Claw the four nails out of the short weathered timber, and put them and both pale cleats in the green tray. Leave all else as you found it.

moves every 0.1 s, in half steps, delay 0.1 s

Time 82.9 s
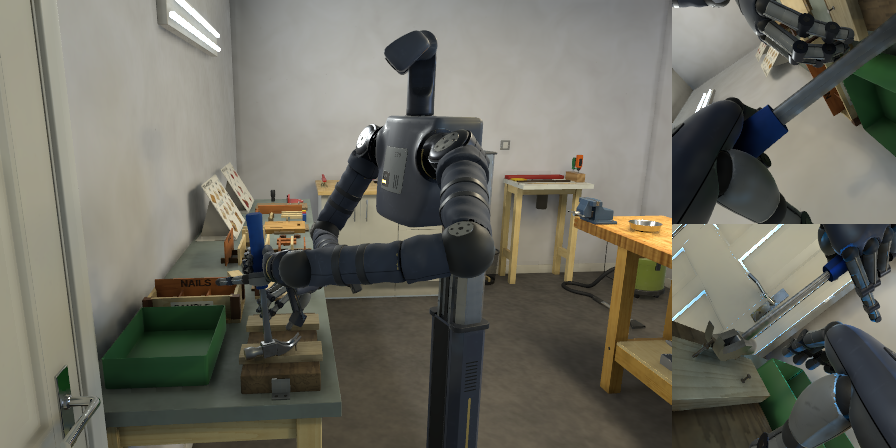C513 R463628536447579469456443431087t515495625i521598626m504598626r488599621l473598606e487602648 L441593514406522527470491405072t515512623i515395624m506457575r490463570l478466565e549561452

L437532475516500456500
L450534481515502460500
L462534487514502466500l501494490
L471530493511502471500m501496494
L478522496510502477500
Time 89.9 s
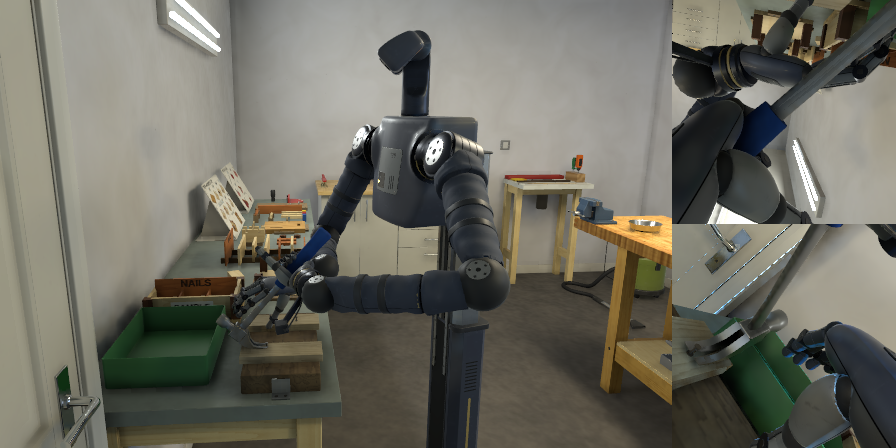C513 R448630543441579486437444447087t515495625i521598626m504598626r488599621l473598606e490604644 L460588532428456554473446420072t515512623i515395624m506456575r490462570l479465566e562578460

R508498503500498498500 L516498503
R529494511506488489500 L516496503
R548492518511478482500 L514496502m501499494
R555490522512474478500 L514498502
R556490520512476478500e476480532 L506498503498498500500
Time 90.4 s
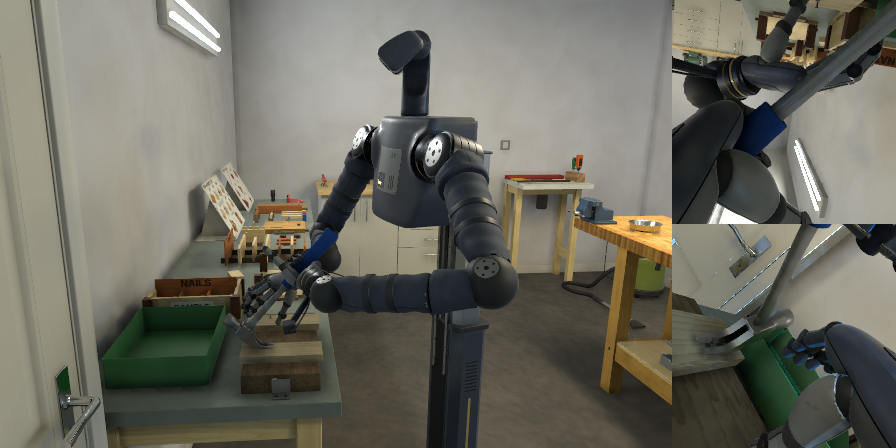C513 R455629545450586485438453437087t515495625i521598626m504598626r488599621l473598606e489603649 L464588532429456554473446420072t515512623i515395624m506456575r490462570l478465566e566577459

R554492515512476478500 L484496501500498490500
R553494509512476478500 L466496498501500482500
R555498501514476478500 L454494496502500478500
R556502493514474478500 L450494496500500474500m500499495
R555506485512474476500 L446494495501500472500
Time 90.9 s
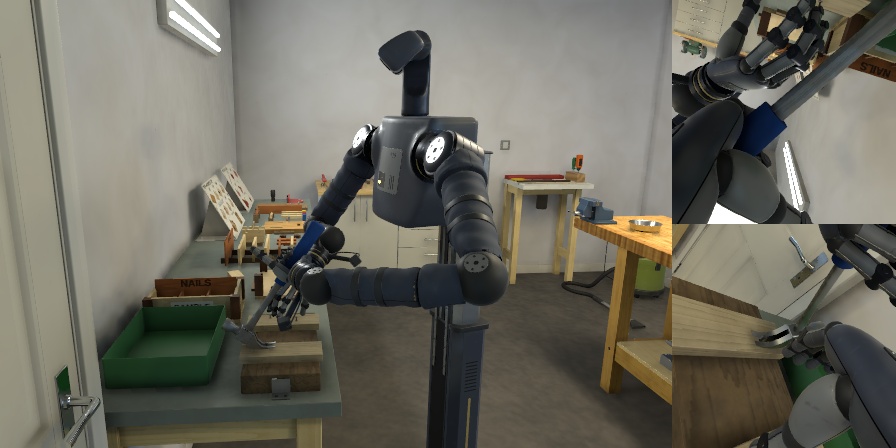C513 R472628548473595487448474419087t515495625i521598626m504598626r488599621l473598606e484598654 L457587531422467553465452419072t515512623i515395624m507456574r490462570l478465565e560575458

R554508479512476476500 L446494497503500472500l499492488
R557510473512476478500 L448496497503500472500
R552512466512478480500e481496454 L450496496500500474500m499499495
R538518454509486485500e487500445 L456498497500500476500
R525526449503492492500 L460500497500500478500
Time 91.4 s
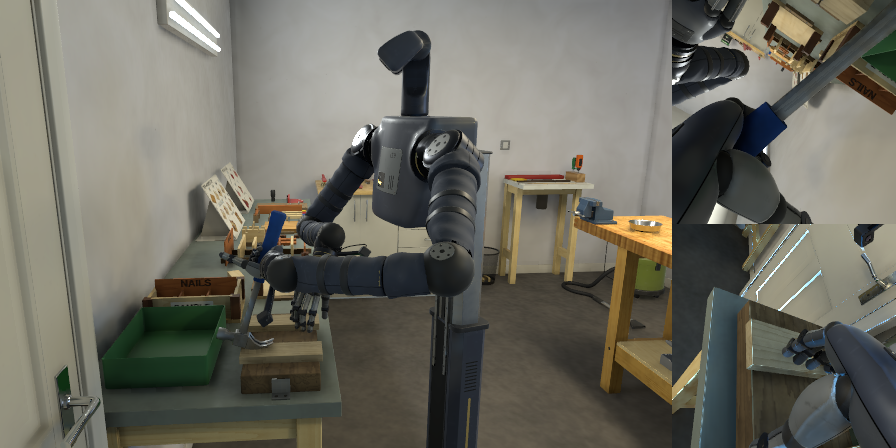C513 R487632541495600494464493407087t515495625i521598626m504598626r488599621l473598606e479597645 L442588530416488553454465419072t515512623i515395624m506456575r490462570l478466565e546570457

R512536464501496496500 L464500498501500480500m500498495
R505538481 L465500500501500480500e459480503
R499530494 L458502497500498478500l500492488
R495528503m501502500 L450502498500498476500
R493532505 L441506498503500472500m501498494
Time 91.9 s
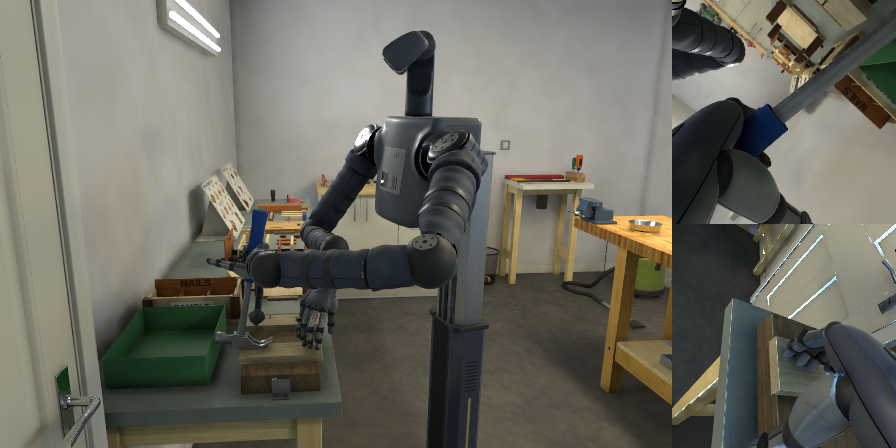C513 R490638533496600493466493406087t515495625i521598626m502597624r488599621l473598606e480599637 L436589530415500553449472419072t515512623i515395624m506456575r490462569l477466565e536567459

R491534505m503502502 L440508498501500468500l500493488
R491534505i501500500 L434510497502500466500
Rm504502503 L432512497502500464500
L434514497502500464500
Rm504502504 L436514495502498464500l501492488
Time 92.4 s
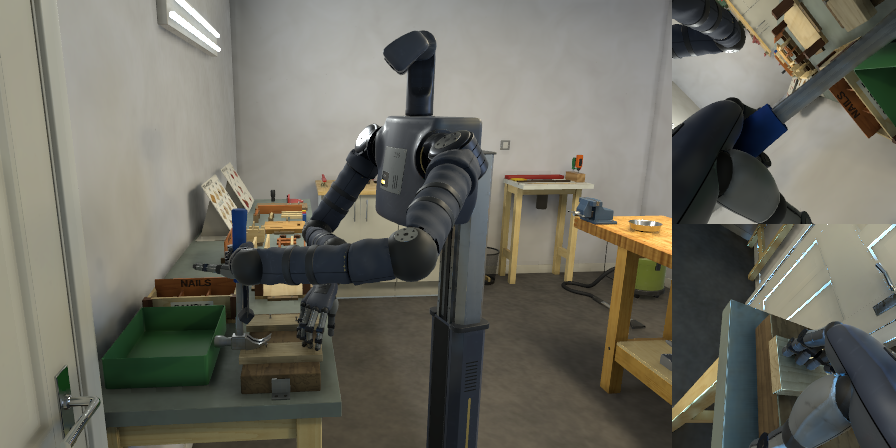C513 R490639533495599490465489407087t515495625i521598626m503598623r488599621l473598606e482600639 L429591529416512554445482419072t515512623i515395624m506457575r490463569l477466565e528565461

Rm504503504 L440516496502498464500
R493532503 L440520496502498464500
L436524495500500462500
L436528495501500460500r500494491
Rm504502503 L440532496503498458500
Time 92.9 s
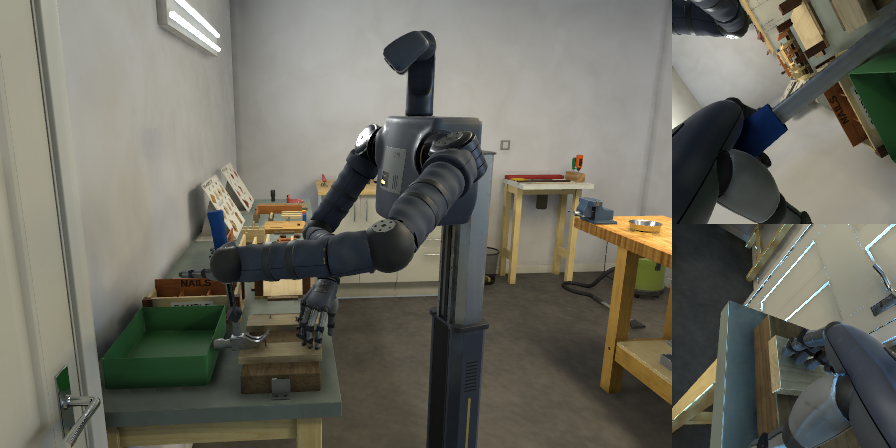C513 R490638533495599490465488407088t515495625i521599626m503599625r488599621l473598606e482600639 L421594529420526554443492418072t515512623i515395624m506456575r490463569l477466565e519563466

Rm504502503 L444536495503498458500r500494492l501492489
L450540496503500460500
L456544495502500462500
Rm502496502 L465546492502498464500l501493488
Ri499500500m501495502 L471550493502498466500m500497494
